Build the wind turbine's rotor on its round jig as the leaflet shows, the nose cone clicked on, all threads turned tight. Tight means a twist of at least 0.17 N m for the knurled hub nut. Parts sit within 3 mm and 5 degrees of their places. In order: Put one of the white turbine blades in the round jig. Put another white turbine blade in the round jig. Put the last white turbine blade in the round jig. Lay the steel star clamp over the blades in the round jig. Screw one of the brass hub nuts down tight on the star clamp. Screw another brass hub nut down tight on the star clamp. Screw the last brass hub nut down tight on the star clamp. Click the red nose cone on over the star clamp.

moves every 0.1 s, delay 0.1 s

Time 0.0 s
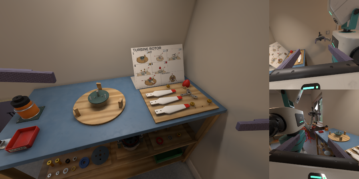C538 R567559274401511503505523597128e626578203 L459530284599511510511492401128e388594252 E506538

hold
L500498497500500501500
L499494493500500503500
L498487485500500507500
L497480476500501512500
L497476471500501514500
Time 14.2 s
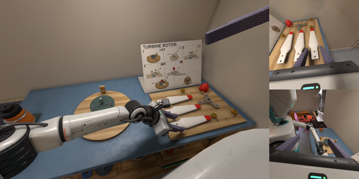C542 R539517293408539495500512599128e625560282 L553615317578560518523500403054e436560270 E472542

L500500500500500500460
L500500500500500500471
hold
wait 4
L500494500
L499485500
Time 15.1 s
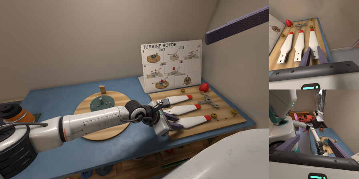C542 R539517293408539495500512599128e625560282 L553615317577561518523500403029e436560270 E472542

L498471501
L494461503500498500500
L483461507500492500500e482462502
L471468513500486499500
L464480516500483499500
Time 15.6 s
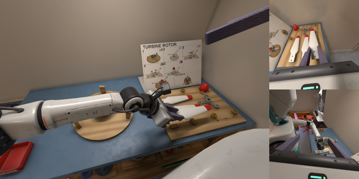C542 R539517293408539495500512599128e625560282 L548598320575561525531501405029e431547272 E472542

L461490517499482500500
L461494517499482500500
L460494517500482499500
L460494518500482499500
L460495518500481500500
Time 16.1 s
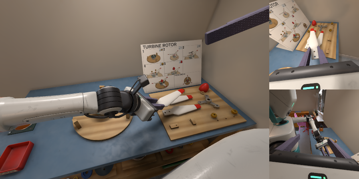C542 R539517293408539495500512599128e625560282 L526592329563560549561500421029e417539267 E472542

L460495517500481500500e484505491
L459494517500482500500
L459495517500482500500
L459495516500481500500
L459495516500481500500
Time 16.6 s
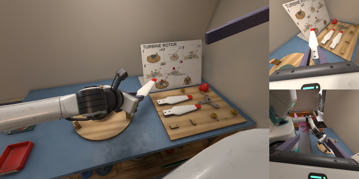C542 R539517293408539495500512599128e626559282 L504589339542560568585500447029e408542262 E472542

L459495516500482500500e493500495
L458495515500482500500e493497495
L458495514500482500500e496497497
L458497514500482500500e496499497
L458498515500482501500e500500500
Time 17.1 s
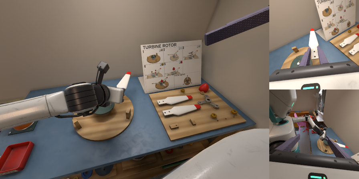C542 R539517293408539495500512599128e625560281 L480587347516560578598499480029e403542259 E472542

L458500515500481501500e500502500
L460504513500482500500e500503500
L465507511501483500500e503503502
L473512508501484500500
L486512504500489500500
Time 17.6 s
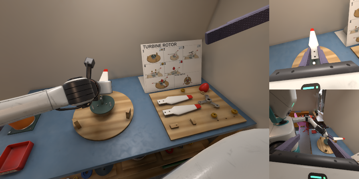C542 R539516293408539495500512599128e626559282 L459589354489560579599500514029e403543259 E472542

L494511501500493501500
hold
L500502500
hold
hold
L500503500
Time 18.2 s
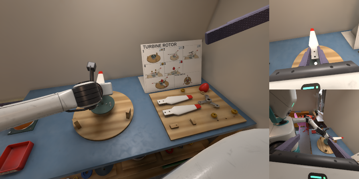C542 R539517293408539495500512599128e626559282 L456593355482560578597500523029e406546261 E472542

L500507500
L500509500
L500509500500499499500
L500509500
L500510500500500500500
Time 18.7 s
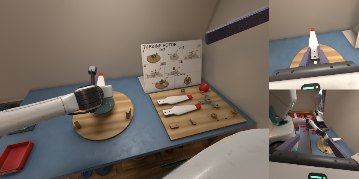C542 R539517293408539495500512599128e625559282 L456597355482560578597500523029e407548261 E472542

L500512500
L500513500
L500511500
L500509499
L500505499
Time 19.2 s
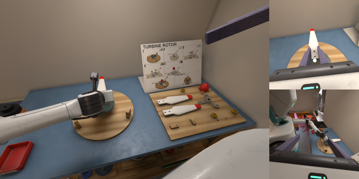C542 R539517293408539495500512599128e625559282 L456603355482560578597500523029e407552261 E472542

L500502500
hold
hold
L500501500500500500514
hold
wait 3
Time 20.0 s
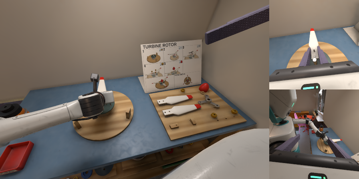C542 R539517293408539495500512599128e625559282 L456604355481560578597500523039e407552261 E472542

hold
L500497500
L500491500
L499480500
L498468499e497480501
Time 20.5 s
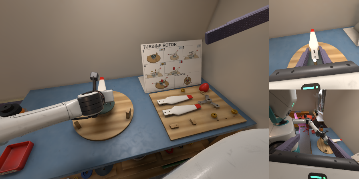C542 R539517293408539495500512599128e626559282 L456601355482560578597500523043e407552261 E472542

L491463494500499500500
L480463487499497500500
L470471480499496500500
L462480475499495499500
L459488472499494499500e471490473
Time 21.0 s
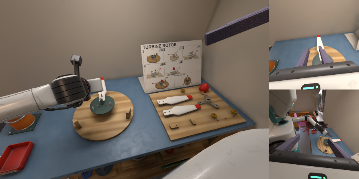C542 R539517293408539495500512599128e625560281 L446584348478561576596500527043e400542256 E472542

L458490471498494500500
L458490471498494500500
L458489471499494500500
L458490471499493500500
L458490472498493500500e481493466
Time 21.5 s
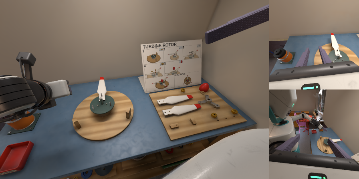C542 R539516293408539495500512599128e626559282 L423577332471563572593500538043e384538239 E472542

L458489472498494499500e483491463
L458489471499494499500e484492459
L459491471499494500500
L461492473498494500500
L462493474498495499500
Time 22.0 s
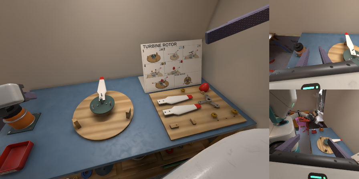C542 R539516293408539495500512599128e626559282 L400571316463565567588500548043e375534217 E472542

L463495475499495499500
L465497476499495500500
L468498478499495500500
L474499481499496500500
L482500487499497500500e500496482
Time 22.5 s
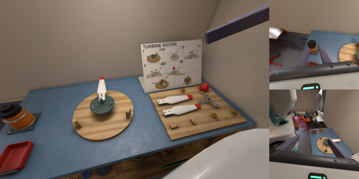C542 R539516293408539495500512599128e626559282 L381569303458566562583500556043e372535198 E472542

L490500493e500498490
Le500501497
hold
hold
L500500500
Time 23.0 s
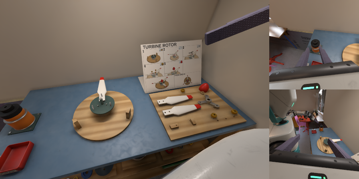C542 R539517293408539495500512599128e625560282 L377570300457567561582500557043e372535193 E472542

hold
R500501501
R499502502
R498502503500499499500
R498503504e498500505
R497505505500499499500e496502507
R497506506501499499500e496502506
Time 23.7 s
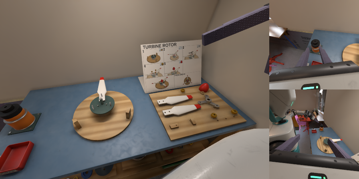C542 R538518294409540494499512599128e625560282 L377570300457567561582500557043e372535193 E472542

R496507507501499498500e497500506
R495508507500498497500e497499508
R494509508500498497500e495499510
R494510510501498497500e495500509
R494511510501498496500e496499508
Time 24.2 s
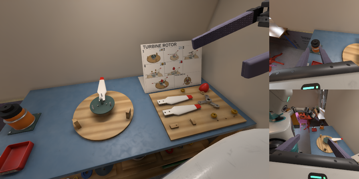C542 R535522298411544492496511599128e623560287 L377570300457567561582500557043e372535193 E472542

R493513510501498495500e496498509
R491514510501498495500e495498510
R491515511502498494500e494498512
R491516511502498494500e494497511
R491517511502497493500e494497512
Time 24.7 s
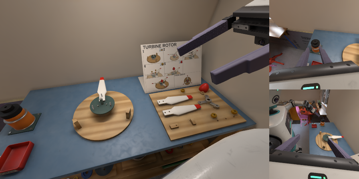C542 R531529304415552489493509599128e620559292 L377570300457567561582500557043e372535193 E472542

R492519511502497493500e494496511
R492520512502497492500e494495511
R492520512503497491500e494494511
R493521511503498491500e494493510
R494522511503498491500e495494509
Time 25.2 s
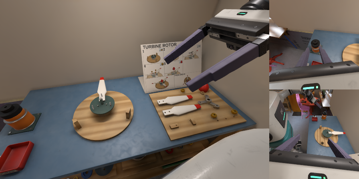C542 R526540310425564486488507599128e617556298 L377570300457567561582500557043e372535193 E472542

R496522511503498490500e494493510
R498523512504497490500e494491509
R499523512504497490500e496491507
R501523511504498489500e496490507
R502522511504498489500e497490506
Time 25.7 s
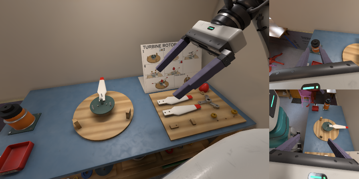C542 R524552316439578487483504599128e614552303 L377570300457567561582500557043e372535193 E472542

R504522512504498489500e496490506
R507522512503499489500e498491504
R509521512503499489500e499490503
R510519512504499489500e500489502
R511518511504499489500e498489503
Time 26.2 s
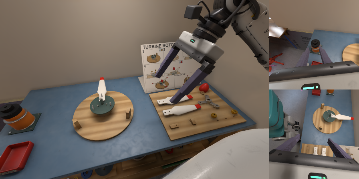C542 R527564323458590491480501598128e613547306 L377570300457567561582500557043e372535193 E472542

R512518510503499489500e500492502
R513516510503499490500e499493502
R513515510503499491500e500493501
R514513509502500491500e500491501
R514512509502500491500e500494501
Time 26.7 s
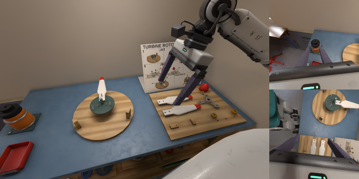C542 R534574329477597496478499598128e612542307 L377569300457567561582500557043e372535193 E472542

R514511508502499492500e500495501
R513510507502500493500e502495500
R513508506502500494500e501495500
R512507505501500494500e501496500
R510506505501500495500e500496500 Le501498500
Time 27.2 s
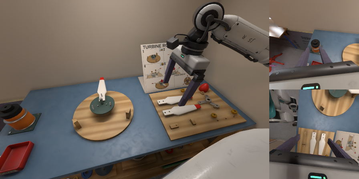C542 R542580333491600499478499597128e613539307 L377570300457567561582500557043e372535193 E472542

R509505504501500495500e500496499
R508504503501500496500e500497499
R505503502500500497500
R504502501
R502501501500500499500
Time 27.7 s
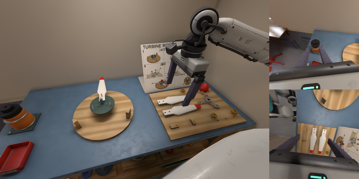C542 R546582335499600500478500598128e613537307 L377570300457567561582500557043e372535193 E472542

R501501501
hold
hold
hold
R500505499500500500492
R500512499500500500473
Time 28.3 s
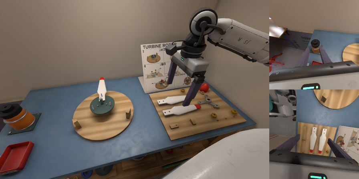C542 R547583335500600500478500598128e613537307 L377570300457567561582500557043e372535193 E472542

R500522500
R500530501500500500460
R500534500500500500474
R500534500501500500474
R500533500
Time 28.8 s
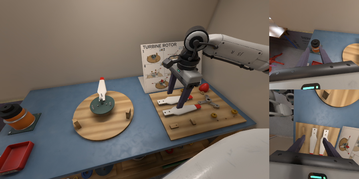C542 R547596335500600499478501598081e614540305 L377570300457567561582500557043e372535193 E472542

R500532500500500500492
R500524500
R500515500
R500507500
hold
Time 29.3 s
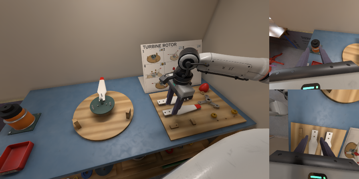C542 R547610335501600500478500597054e615542304 L377570300457567561582500557043e372535193 E472542

hold
hold
R500503500
R500507500
R500511500500499501500
R500514500
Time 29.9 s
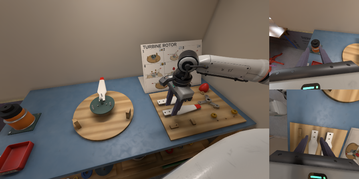C542 R547612335500600500478500598054e615543304 L377570300457567561582500557043e372535193 E472542

R500512500
R499508500
R500504500
hold
hold
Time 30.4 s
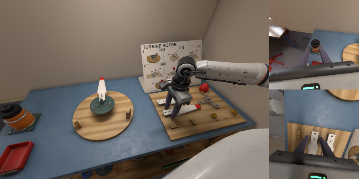C542 R547618335500600500477500597054e615543304 L377570300457567561582500557043e372535193 E472542

R500500500500500500460
R500500500500500500460
R500500500500500500460
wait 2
R500500500500500500461
hold
